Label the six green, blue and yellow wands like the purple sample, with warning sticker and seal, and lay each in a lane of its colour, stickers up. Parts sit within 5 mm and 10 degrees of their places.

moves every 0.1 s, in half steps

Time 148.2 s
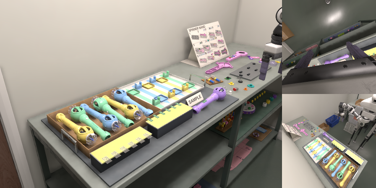C528 R628598470500600500414500449110e685581414

hold
R500494500
R500482500e500482500
R500466500e500464500
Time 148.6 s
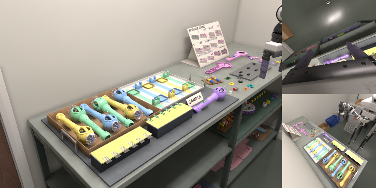C528 R628595470500600500414500449110e685580414

R500452500e500454500
R500446500e498452500
R500450500e498454500
R500458500e500458500
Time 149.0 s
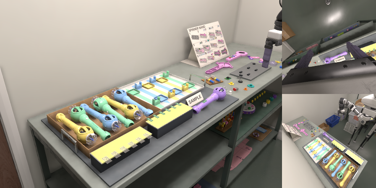C528 R628585470500600500414500449110e685569414

R500460500e502460500
R500466500e504460500
R500478500e504472498
hold
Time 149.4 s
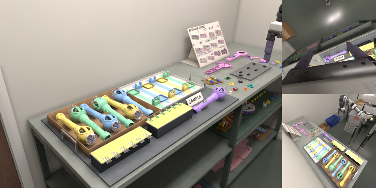C528 R628579470500600500414500449110e685562414

hold
R500500500
hold
hold
B502499501
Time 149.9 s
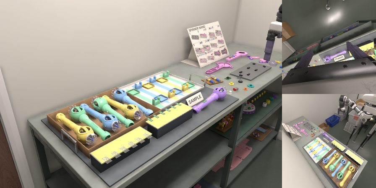C528 R628579470500600500414500449110e685562414

B509497503
B518494506
B528490510
B538487513
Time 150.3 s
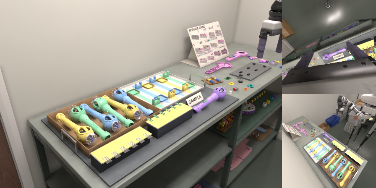C528 R624578476500600500415500448110e682562422

B546484515
B552482518
B557480520
B562479521
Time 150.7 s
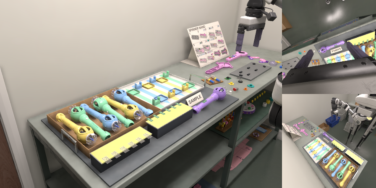C528 R611578497500600500418500443110e672562446

B565478522
B566478522
B565479522
B562479522
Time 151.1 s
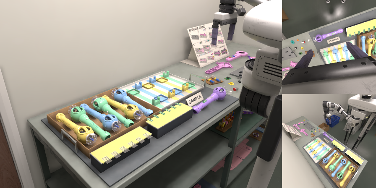C528 R590579527500600500422500437110e657562476

B559480521
B554482519
B548484516
B540486514
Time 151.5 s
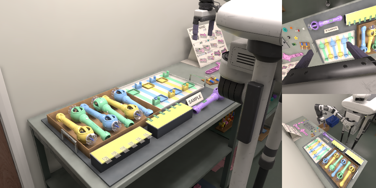C528 R573579546501600500425500433110e642562501

B532489511
B523492508
B513495504
hold
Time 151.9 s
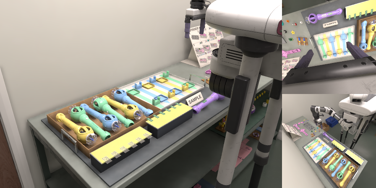C528 R566579554501600500427500432110e635562511

hold
hold
hold
hold
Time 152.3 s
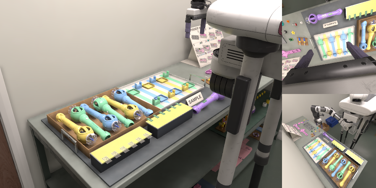C528 R567579553500600500427500432110e635562511

hold
hold
R478510486498486500460e498484494
R454522470498468502460e492486500
R430534455496450502460e480494514
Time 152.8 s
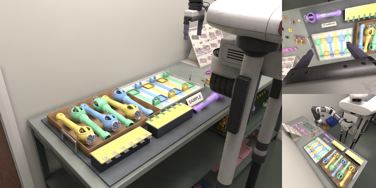C528 R562581550500600499435500424109e634560511

R414544445494440502500e468496524
R406548439492434502460e456502536
R404548437494432502460e444516548
R404548437496432502472e434524555
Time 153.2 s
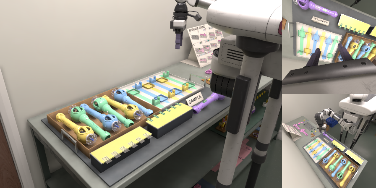C528 R543590538501600495477495403051e625560519

R406548439496432500500e422526557
R406546439496432498500e412524555
R406548439498434498500e404522549
R406548439498434500500e398524543
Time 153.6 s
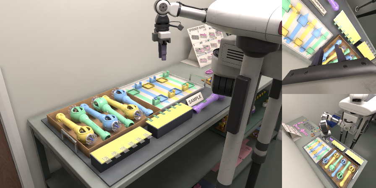C528 R522601525505600494526493404038e607565530

R406548439498432500500e392524537
R406548439498432498500e386522529
R408548441498434496500e386494511
R408546441498434496500e384490501
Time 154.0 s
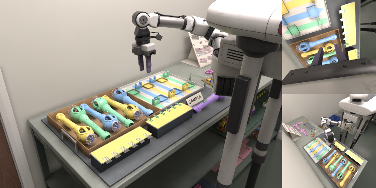C528 R502611513510599495569490429038e583568536

R408544441496434496500e378506497
R406548441496432494500e372524493
R406550443498432492500e370530483
R408548443500434490500e370516467
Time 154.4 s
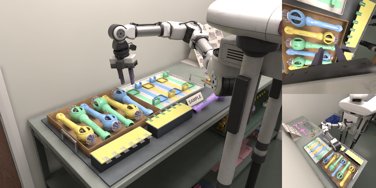C528 R482621500517599500594484471038e555572534

R410546443500434486500e374498451
R408546445502434484500e374500439
R406546447504434484500e373510427
R406548447506434482500e379502411
